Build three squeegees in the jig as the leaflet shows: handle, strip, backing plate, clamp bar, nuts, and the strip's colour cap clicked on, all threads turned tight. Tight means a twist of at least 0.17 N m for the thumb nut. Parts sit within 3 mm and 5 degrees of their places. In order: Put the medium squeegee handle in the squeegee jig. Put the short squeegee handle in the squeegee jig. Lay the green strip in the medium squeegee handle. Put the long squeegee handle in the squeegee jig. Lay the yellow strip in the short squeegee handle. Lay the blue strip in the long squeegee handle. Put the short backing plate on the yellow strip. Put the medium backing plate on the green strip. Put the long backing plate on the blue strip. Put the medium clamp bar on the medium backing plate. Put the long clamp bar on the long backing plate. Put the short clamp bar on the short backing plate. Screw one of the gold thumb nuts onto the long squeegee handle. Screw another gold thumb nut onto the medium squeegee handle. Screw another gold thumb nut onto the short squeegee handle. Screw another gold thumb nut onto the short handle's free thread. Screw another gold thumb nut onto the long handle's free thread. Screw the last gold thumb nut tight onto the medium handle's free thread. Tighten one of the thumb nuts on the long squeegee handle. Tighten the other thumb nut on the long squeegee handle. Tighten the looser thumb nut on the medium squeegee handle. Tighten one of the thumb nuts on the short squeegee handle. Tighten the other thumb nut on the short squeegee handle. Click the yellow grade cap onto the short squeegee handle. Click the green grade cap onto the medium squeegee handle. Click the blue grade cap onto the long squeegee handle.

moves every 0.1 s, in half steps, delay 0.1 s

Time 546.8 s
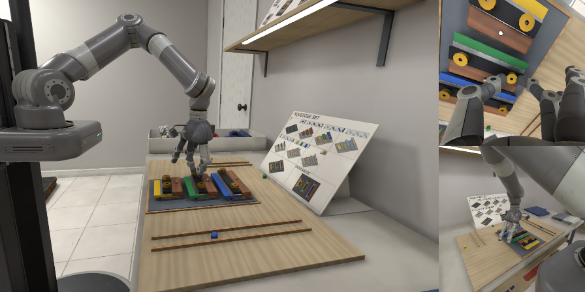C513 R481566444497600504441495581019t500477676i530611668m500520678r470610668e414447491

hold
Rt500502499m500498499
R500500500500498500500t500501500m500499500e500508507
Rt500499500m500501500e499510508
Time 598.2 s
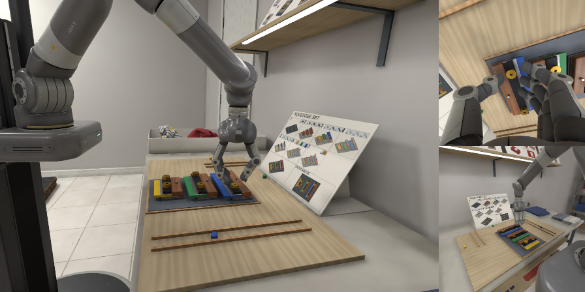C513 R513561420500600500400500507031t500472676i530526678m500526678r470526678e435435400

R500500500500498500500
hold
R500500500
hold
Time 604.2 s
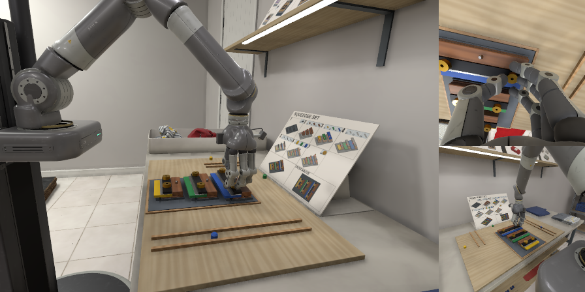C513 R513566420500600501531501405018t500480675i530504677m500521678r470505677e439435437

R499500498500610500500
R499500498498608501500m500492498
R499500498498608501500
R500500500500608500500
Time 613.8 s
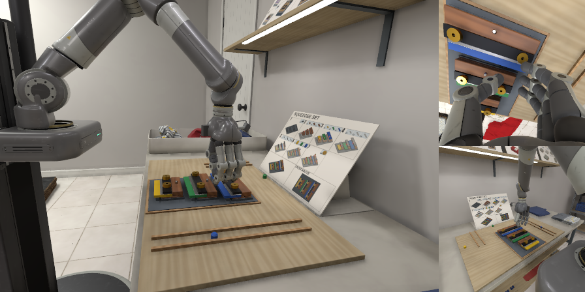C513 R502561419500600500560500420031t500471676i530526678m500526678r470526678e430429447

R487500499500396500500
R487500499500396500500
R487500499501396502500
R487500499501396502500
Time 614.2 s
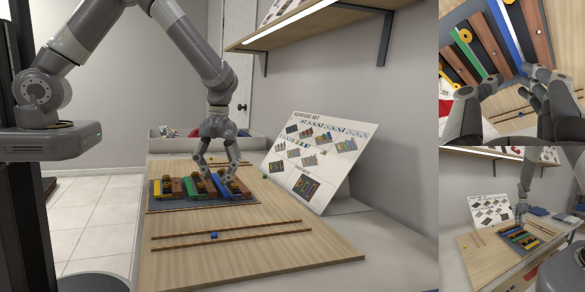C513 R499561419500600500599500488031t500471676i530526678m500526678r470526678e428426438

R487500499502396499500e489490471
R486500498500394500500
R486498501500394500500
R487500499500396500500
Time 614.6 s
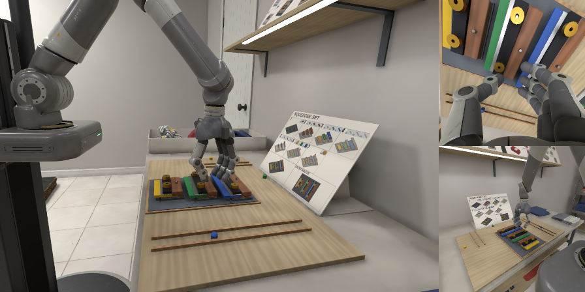C513 R496561419500600500577500564031t500471676i530526678m500526678r470526678e426423431

R486500498500396500500
R487500499500396500500
R487500499500396500500
R487500499500394500500
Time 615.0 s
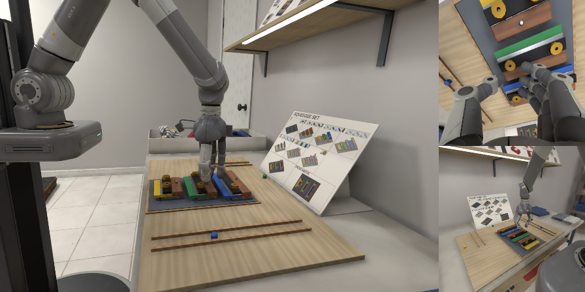C513 R493561419500600500506500600031t500471676i530526678m500526678r470526678e423422424

R487500499500394500500
R487500499500396500500
R487500499500396500500
R487500499500404500500
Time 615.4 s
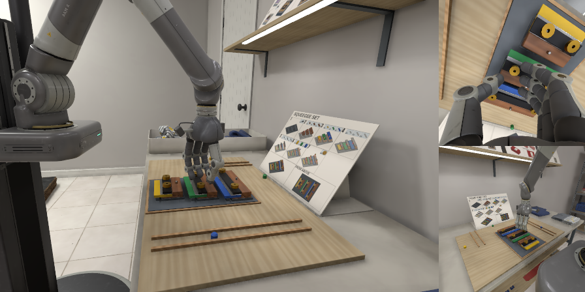C513 R490561419500600500431500573031t500471676i530526678m500526678r470526678e421421417

R489500498500418500500
R492500499500442500500e494502467
R496500501501466502500e496506454
R499500498501484502500
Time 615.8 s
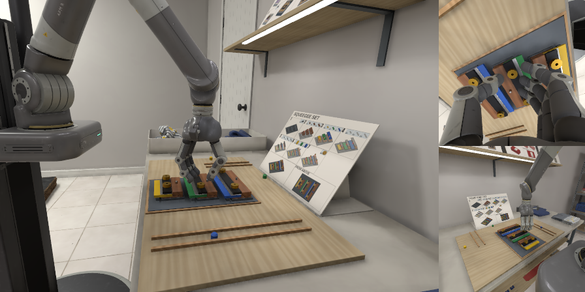C513 R488561419500600499402500519031t500471676i530526678m500526678r470526678e419420411

hold
R500500503
hold
hold
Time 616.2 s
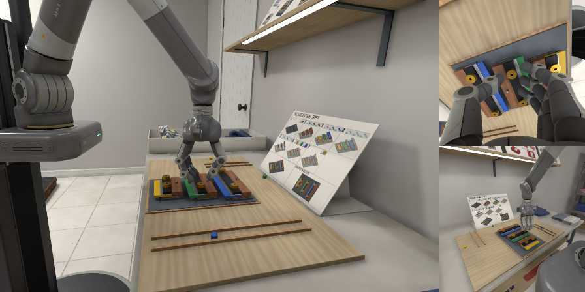C513 R487561419500600500401500512031t500471676i530526678m500526678r470526678e419421407

hold
hold
R500512500e505504489
R500522500500500497500e513510483
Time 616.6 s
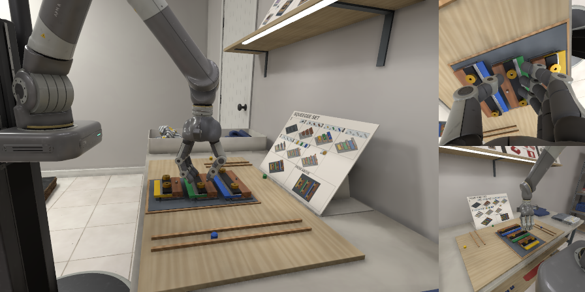C513 R487561419500600500401500512031t500471676i530526678m500526678r470526678e419421407

R500526500e513512483
R500522500e512512486
R498512501
R500504500
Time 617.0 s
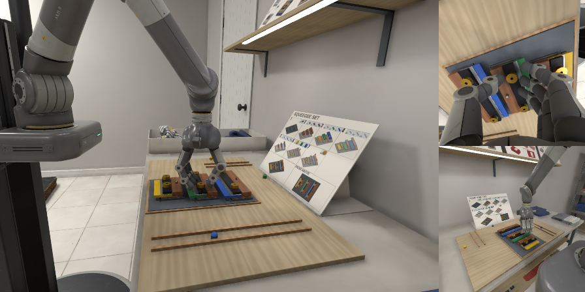C513 R487566419501600500401501512031t500471676i530526678m500526678r470526678e422424404

hold
hold
Rt500504500i500496500m500496500r500496500
Rt500505500i500495500m500495500r500495500
Rt500505500i500495500m500495500r500495500
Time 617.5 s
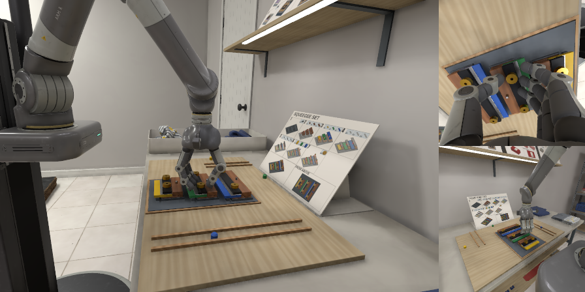C513 R487566419501600500401501512028t500473676i530524678m500524678r470524678e422424404

Rt500505500i500495500m500495500r500495500
Rt500505500i500495500m500495500r500495500
Rt500501500i500495500m500499500r500495500
Ri500495500r500495500
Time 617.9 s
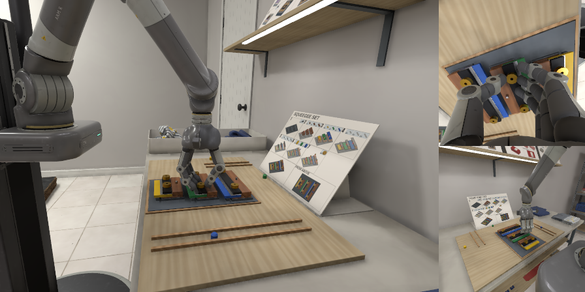C513 R487566419501600500401501512020t500477676i530518678m500521679r470518678e422424404

Ri500495500m500500499r500495500
Ri500495500r500495500
Ri500495500r500495500
Ri500495500r500495500
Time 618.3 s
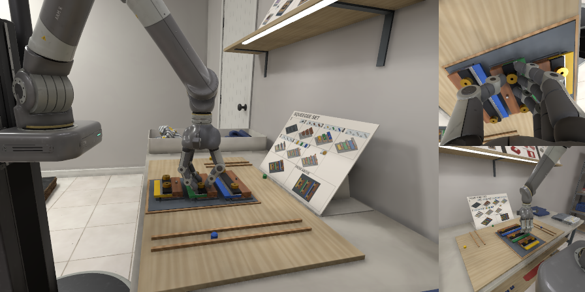C513 R487566419501600500401501512022t500477676i530513678m500521678r470512678e422424404

Ri500495500r500495500
Rt500504498i500499499m500498499r500500499
Rt500507498i500499499m500497499r500500499
Rt500509497i500499498m500496499r500499498
Ri500499499
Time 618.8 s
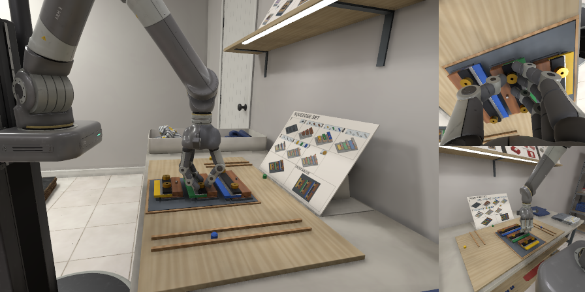C513 R488566419501600500401501512020t500478676i530508677m500521678r470509677e422424404

Rm500495499
Rr500499500
hold
R497500500500508500500m500494498
R497500500501548502500
R497498500501588502500
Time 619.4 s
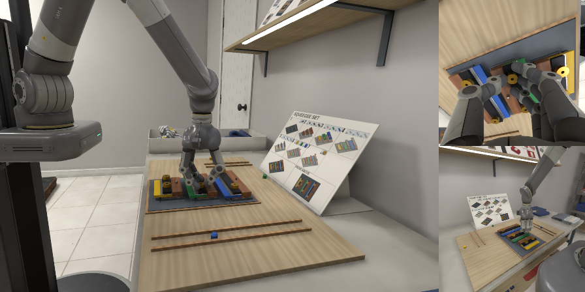C513 R488567419501600500402501520019t500479675i530507676m500521678r470507676e422424404

R498500501498606501500
R498500501498610501500
R498500501500608500500t500506498
R498500501500608500500
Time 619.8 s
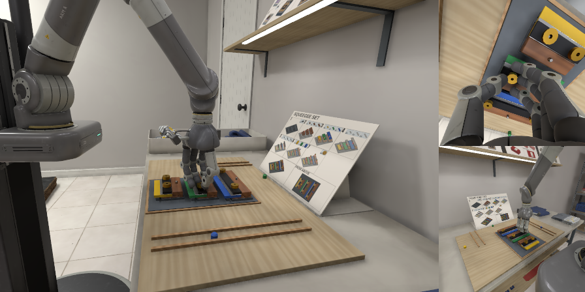C513 R488566418500600500446501584018t500480675i530507676m500521678r470507676e423423410

R500500503501610502500
R500500503501610502500
R500500503500608500500
R500500503500608500500
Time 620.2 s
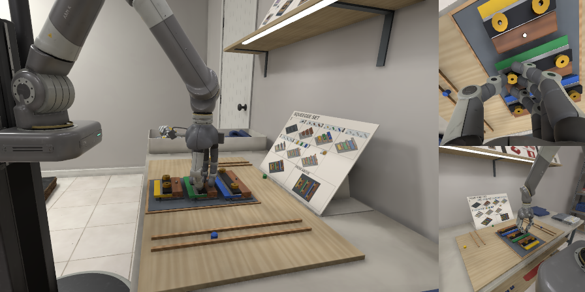C513 R487566418500600500527500596018t500479675i530507676m500521678r470507676e423422417

R501500502500608500500
R501500502500608500500
R501500502500608500500
R501500502500610500500
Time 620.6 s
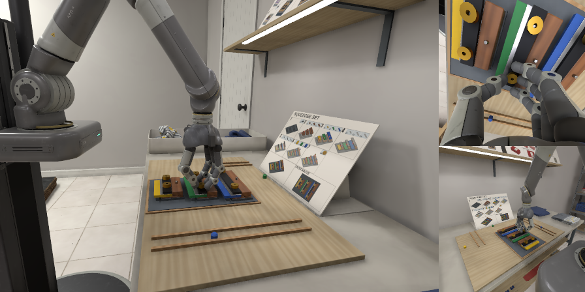C513 R487566418500600500590500544018t500479675i530507676m500521678r470507676e424422424

R501500502500608500500
R501500502500608500500
R501500502500610500500
R502500499500608500500e504506539
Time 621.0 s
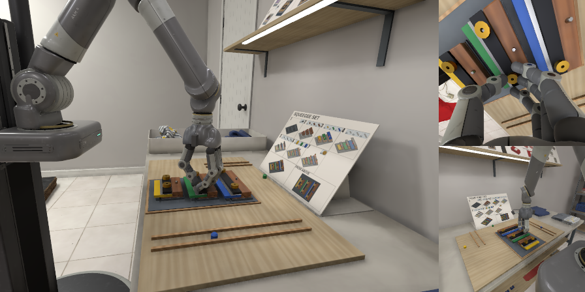C513 R487566419499600500593501463018t500480675i530507676m500521678r470507676e424423431

R502500499500608500500m500494498
R500500500500608500500
R500500500500608500500
R500500500500608500500
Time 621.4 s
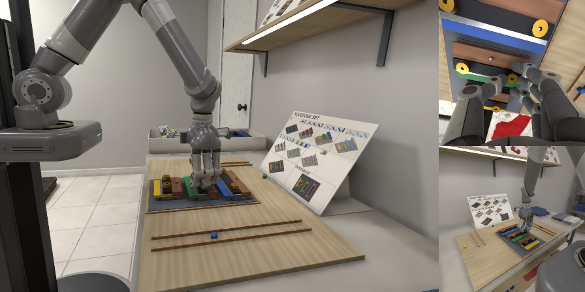C513 R487566419500600501534501406018t500480675i530507676m500521678r470507676e425424439

R499500498500608500500
R499500498498608501500
R499500498498608501500
R500500500500608500500
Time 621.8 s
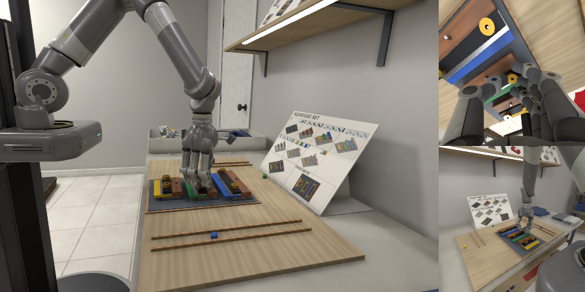C513 R487566419500600501453501412018t500480675i530507676m500521678r470507676e425426448

R500500500500608500500
R500500500500608500500
R500502500500608500500m500493498
R499502498500602503500t500504499m500493498
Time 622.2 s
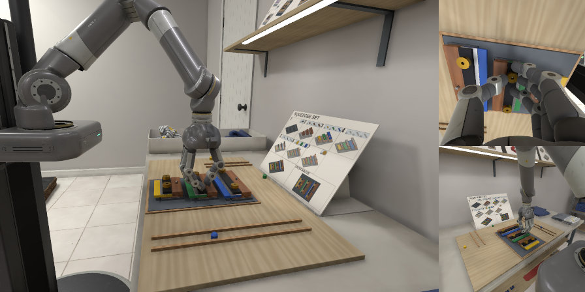C513 R488566419501600501403501476018t500480675i530507676m500521678r470507676e426431459

R499504498500562503500t500501500i500501501m500495499r500501501
R498504501500520500500
hold
hold
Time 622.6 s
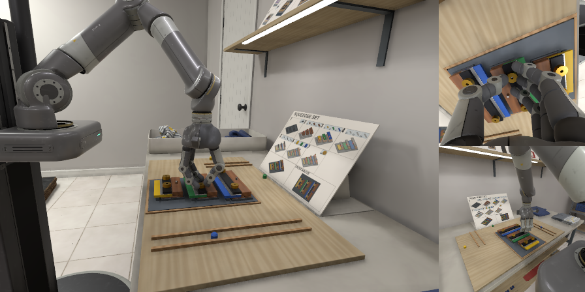C513 R487566419501600500401501515016t500481675i530508677m500520678r470508677e426436467

R500504500m500497499
Rm500499500
Rt500499500i500501500m500501500r500501500
Rt500498500i500502500m500502500r500502500
Rt500496500i500504500m500503500r500504500
Rt500495500i500505500m500504500r500505500
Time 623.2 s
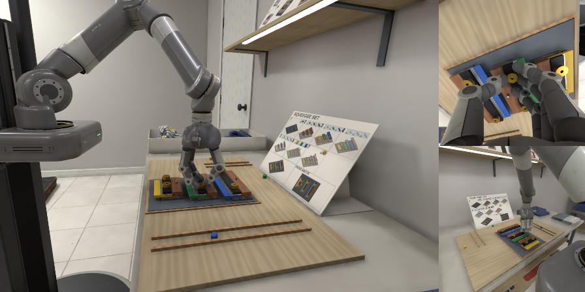C513 R488566419501600500401501515019t500479675i530509677m500521678r470509677e426436467

Rt500492500i500513500m500506500r500514500
Rm500503500r500512501
Rt500498501i500509501m500499500r500510501
hold
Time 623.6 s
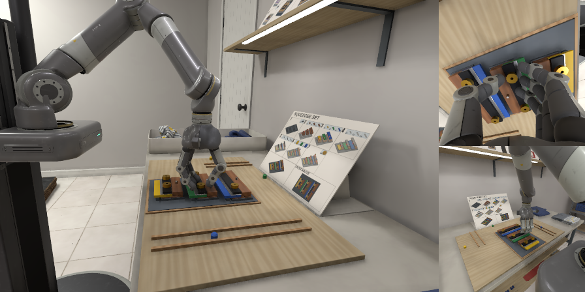C513 R487566419501600500401501515031t500472675i530521677m500526678r470521678e427436467

Rm500498500
Ri500501500
Rt500501500
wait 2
Rt500505500i500495500m500496500r500495500
hold
Rt500505500i500495500m500495500r500495500
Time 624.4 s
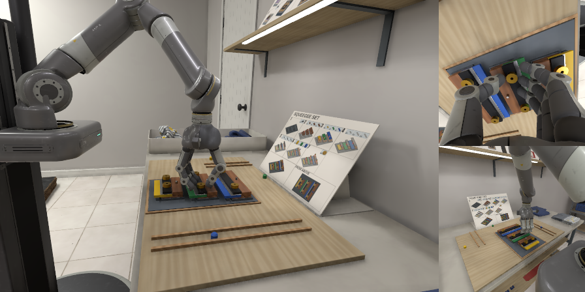C513 R488566419501600500401501515026t500474676i530523678m500523678r470523678e427436467

Rt500505500i500495500m500495500r500495500
Rt500501500i500495500m500501500r500495500
Ri500495500m500501500r500495500
Ri500495500r500494500
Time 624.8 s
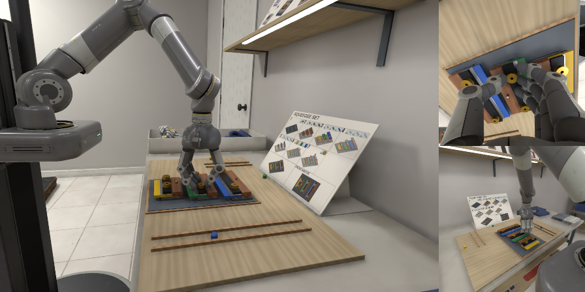C513 R488566419501600500401501515020t500478677i530516678m500521679r470517678e427436467

Ri500495500r500494500
Ri500495500r500494500
Ri500495500r500495500
Rt500508498i500497499m500496499r500497499
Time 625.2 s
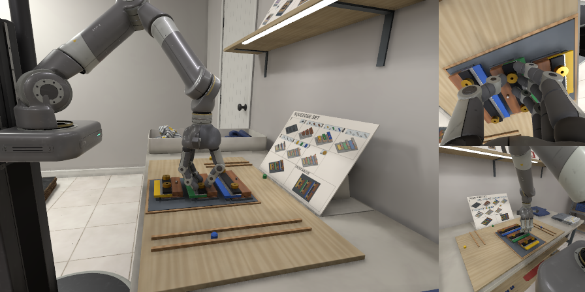C513 R488566419501600500401501514021t500478676i530511678m500522678r470510678e427436467

Rt500520492i500493496m500489497r500492496
Rt500530485i500488493m500483494r500487493
Rt500531483i500487493m500482493r500487493
Rt500526487i500491496m500479492
